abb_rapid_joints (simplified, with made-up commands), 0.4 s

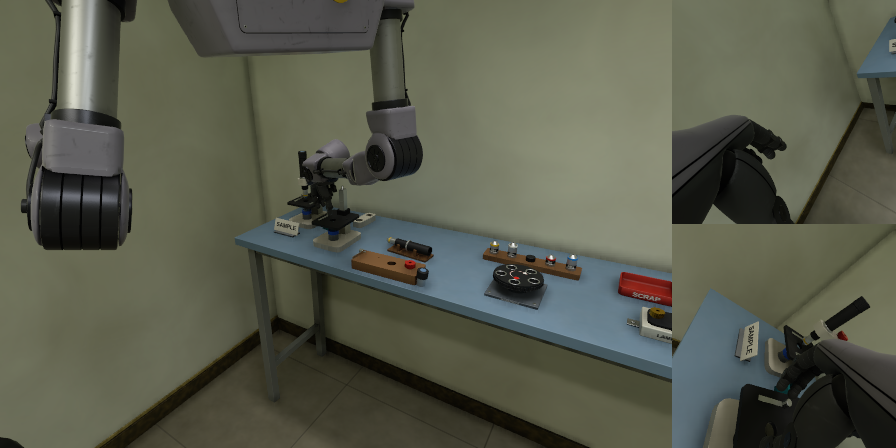R joints -15 0 95 -20 -42 14, 400 -314 137, 4 -19 -98, 99 -12 7, 49, tips 15 15 124, 23 79 125, 5 79 125, -11 40 66, -27 38 59. L joints -28 16 130 13 -64 3, 331 301 256, 0 -1 -100, -99 14 -1, 96, tips 15 12 123, 26 -105 124, 5 -106 125, -16 -106 122, -40 -102 103. Torso joints 681. Base. Camera -614 328 561, 77 -52 -37, -57 -82 -4
T_ROB_R: MoveAbsJ [-14.6,-0.3,95.4,-19.8,-42.1,13.6], v10, fine, tool0;
T_ROB_R: g_MoveTo 49.5;
T_ROB_R: Set_thumb [15.0,14.7,124.4];
T_ROB_R: Set_index [23.4,79.2,125.3];
T_ROB_R: Set_middle [5.0,79.2,125.3];
T_ROB_R: Set_ring [-11.3,40.3,65.6];
T_ROB_R: Set_little [-27.1,38.0,59.3];
T_ROB_L: MoveAbsJ [-27.9,16.5,130.4,13.3,-63.8,3.4], v10, fine, tool0;
T_ROB_L: g_MoveTo 96.0;
T_ROB_L: Set_thumb [15.0,12.0,123.1];
T_ROB_L: Set_index [25.9,-105.4,124.4];
T_ROB_L: Set_middle [5.0,-106.2,125.3];
T_ROB_L: Set_ring [-16.1,-106.3,121.7];
T_ROB_L: Set_little [-39.7,-102.0,103.2];
Set_torso [681.0];
Set_base [0.0,0.0,0.0];

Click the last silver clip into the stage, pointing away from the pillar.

T_ROB_R: MoveAbsJ [-16.9,-6.3,87.4,-54.4,-46.1,50.3], v400, fine, tool0;
T_ROB_R: g_MoveTo 50.3;
T_ROB_R: Set_thumb [15.0,14.2,124.4];
T_ROB_R: Set_index [23.6,79.5,125.3];
T_ROB_R: Set_middle [5.0,79.8,125.3];
T_ROB_R: Set_ring [-11.6,40.5,65.0];
T_ROB_R: Set_little [-27.4,37.9,59.4];
T_ROB_L: MoveAbsJ [-28.0,16.5,130.4,13.4,-63.7,3.4], v10, fine, tool0;
